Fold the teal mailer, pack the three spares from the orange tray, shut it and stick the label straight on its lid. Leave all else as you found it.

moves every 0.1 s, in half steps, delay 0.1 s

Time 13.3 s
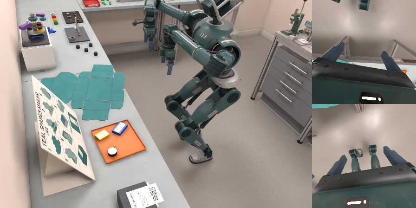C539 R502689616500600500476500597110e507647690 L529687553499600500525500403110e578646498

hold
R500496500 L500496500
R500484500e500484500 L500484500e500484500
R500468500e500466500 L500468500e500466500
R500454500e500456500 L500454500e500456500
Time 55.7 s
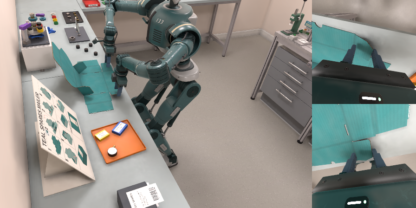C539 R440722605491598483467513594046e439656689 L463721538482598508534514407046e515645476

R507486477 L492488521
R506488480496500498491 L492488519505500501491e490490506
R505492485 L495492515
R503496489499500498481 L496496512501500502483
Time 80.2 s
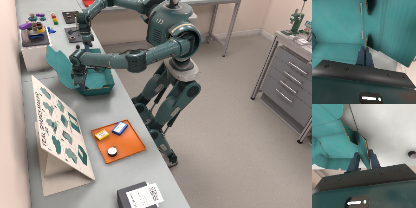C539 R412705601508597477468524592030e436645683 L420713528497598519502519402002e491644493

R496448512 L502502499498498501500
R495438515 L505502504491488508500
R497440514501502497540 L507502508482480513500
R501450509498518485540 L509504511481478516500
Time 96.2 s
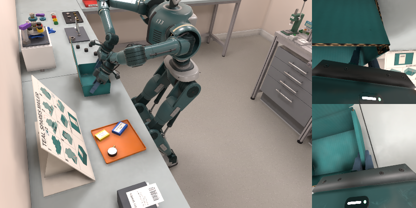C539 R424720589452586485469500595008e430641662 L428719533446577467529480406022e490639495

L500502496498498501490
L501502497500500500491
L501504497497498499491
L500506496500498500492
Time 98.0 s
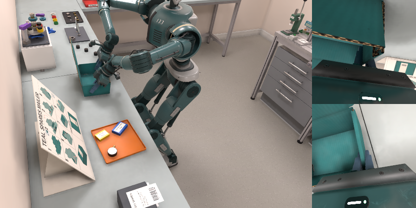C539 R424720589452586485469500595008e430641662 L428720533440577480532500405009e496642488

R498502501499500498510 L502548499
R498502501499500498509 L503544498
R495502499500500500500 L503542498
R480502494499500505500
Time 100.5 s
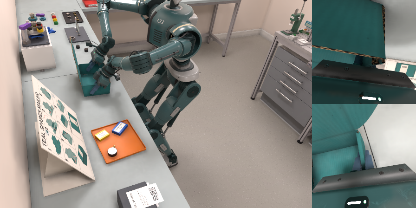C539 R412720585441578481470500595009e430643661 L428722533441578480531500405009e495643489

R496546500 L502538499
R497550502
R498546501
R498544501501500495504 L502538499501502497510
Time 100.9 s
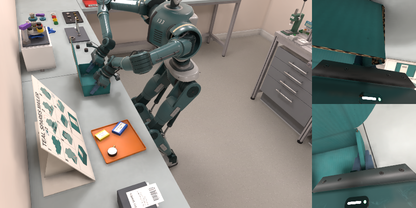C539 R412722585439577481470500595009e430645660 L428722533441578480531500405009e495643489

L502538499501502497504
hold
hold
hold
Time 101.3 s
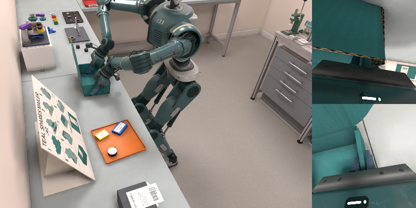C539 R413723585443580481470501595013e430645660 L428723534443580482531500405019e495643489

hold
hold
hold
hold
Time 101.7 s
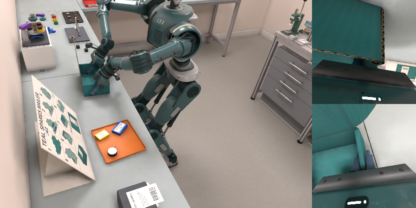C539 R413723585444580481469501595013e430645661 L428723534443580482530500405013e495643489

hold
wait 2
R492508502500500507509 L499506494497500507509
R493480504501500506521 L500480496499500505521e505484497
R500440504500500504500 L506440499499498503500
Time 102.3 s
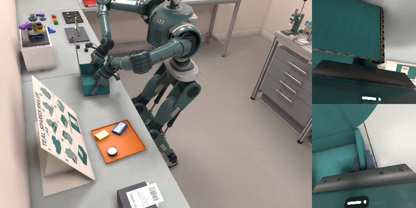C539 R413723585444581481469501595013e430644661 L428723534444581482530500405016e496643488

R516406504500500500500 L516404504500500500500
R542404512501500495500 L540402513501500495500
R555420518503500493500 L554420516502500492500
R539454514502500496500 L539454511
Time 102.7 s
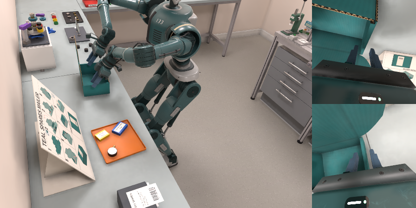C539 R418704588446582482469500595034e432632666 L435704535446582483531500405034e502629485

R515486505
L500502500
hold
hold
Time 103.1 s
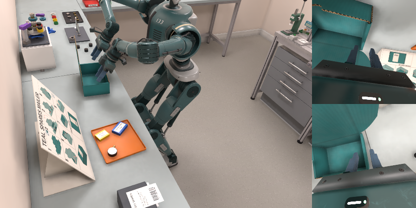C539 R422700589446583483469500595034e432630667 L438700536447583483530500405034e503628485

hold
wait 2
R499504498 L500504500
hold
R500502500
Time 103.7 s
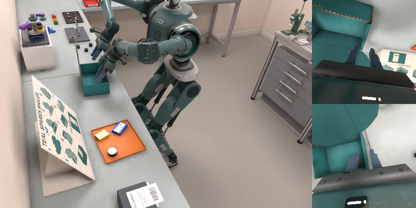C539 R422701589446583483469500595034e432631667 L438700536447583483530500405034e503628485

hold
hold
R490486534500506496506e511484538 L521502464506488494500
R483472564498514492500 L540504427512474486500
R486472562494528487500 L548506413515470482500
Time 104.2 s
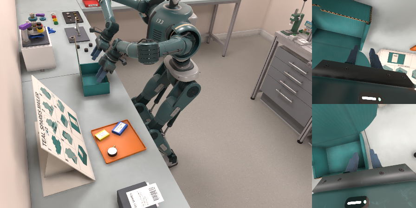C539 R421700591447583484471500596035e433629669 L439700533449584482534501406034e505628483

R488482547494540483500 L548508413515470482526e575502462
R489488539494544478500 L548508413515470482500
R491486540494546478500 L546504414515470482500
R494486541492546479500 L547504416515470482500
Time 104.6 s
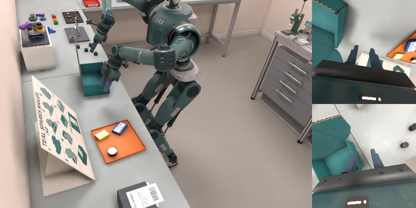C539 R418695603455589492497507600040e436628680 L450702514464592483554506416034e522629474

R495486538492546479500 L548504413515470482500
R495486538494546478500 L547506416515470482500
R494486536494546478500 L547506416515470482500
R492486537494546478500 L547504416513470483500e550510493
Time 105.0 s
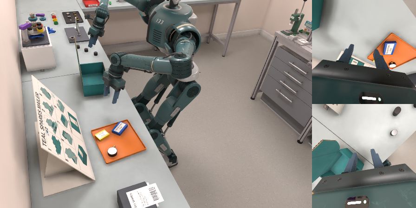C539 R417692612469595500533510594040e439628685 L460702495480597488573506431060e537633470

R494486536492546479500 L547504416512470481500e537508496
R495486538492546479500 L546502417514472480500e531508498
R495486538494544478500 L542504423513474483500e527510498
R495484534494544478500 L527502451508482490500e513506499
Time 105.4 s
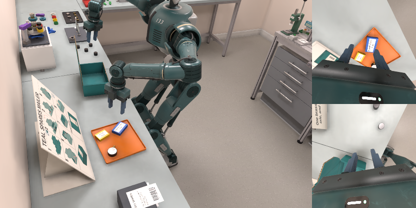C539 R416688620486599503564507576040e442629691 L471703477495600497586502450060e547636469

R494484532493542481500
R496490521496526489500
hold
hold
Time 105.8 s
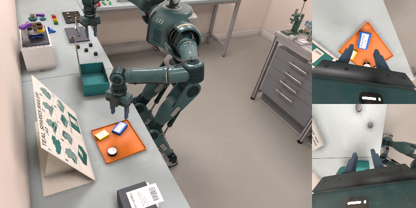C539 R415685626500600500583500555040e444630695 L474703471500600500590500457060e549636469

R499502498500500500500
hold
hold
hold
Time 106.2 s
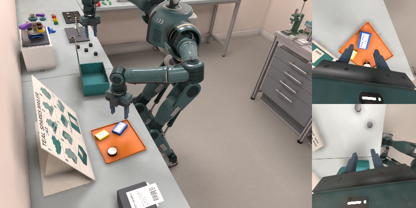C539 R414685626500600500584500555040e444630695 L474703471500600500590500457060e549636469

hold
R501500502
R501498502 L499498498
hold
L500500500
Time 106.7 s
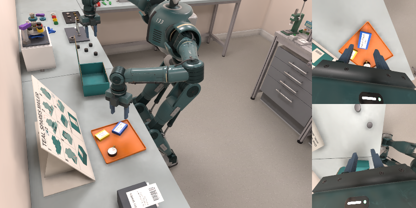C539 R415685626500600500584500555040e444630695 L474703471500600500590500457060e548636469

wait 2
L498530492
L493562485500498500500
L494576487
L497572495500498500500
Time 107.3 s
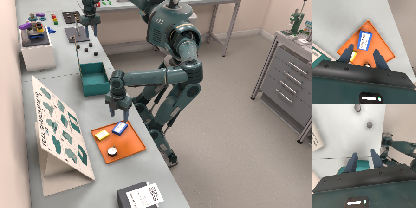C539 R415685626500600500584500555040e444630695 L473712469500600500590500457060e546639469

L499554498
L500536500
L500528500
L500526500
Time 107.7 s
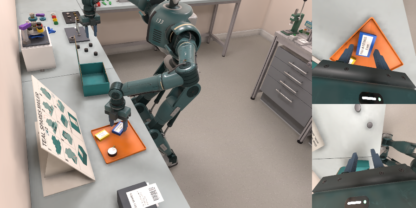C539 R415685626500600500584500555040e444630695 L473722468500600500591500458060e543641469

L500516500
L500506500
hold
L500500500500500500478
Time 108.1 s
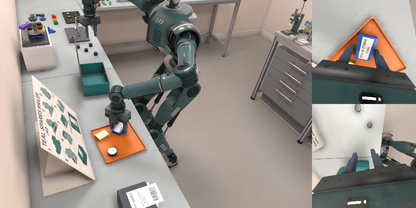C539 R415685626500600500584500555040e444630695 L473726468500600500591500458060e542642469

hold
hold
hold
hold
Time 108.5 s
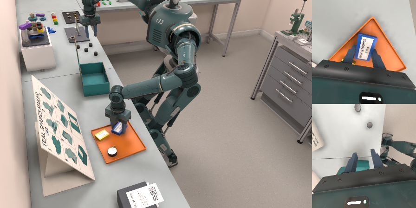C539 R415685626500600500584500555040e444630695 L473726468500600500591500458045e542642469

hold
L500452500500500500492
L496408505
L484402528500508500500
L472426554500518500500
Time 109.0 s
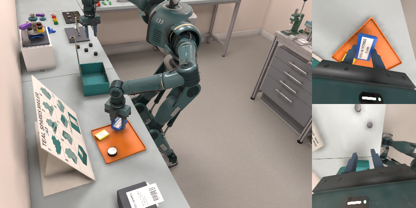C539 R415685626500600500584500555040e444630695 L473716469500600500591500458045e545640469

L461456579499522498500
L456482594499524498500
L452494599500524500500
L450494600503524501500
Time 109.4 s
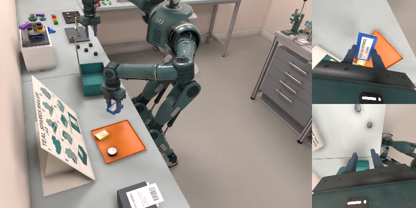C539 R415685626500600500584500555040e444630695 L464705487500600499582499443045e533635470

L450494600503524501500e421484524
L450494600500524500500e420482530
L452494599500524500500e418488535
L452494599500524500500e420490541
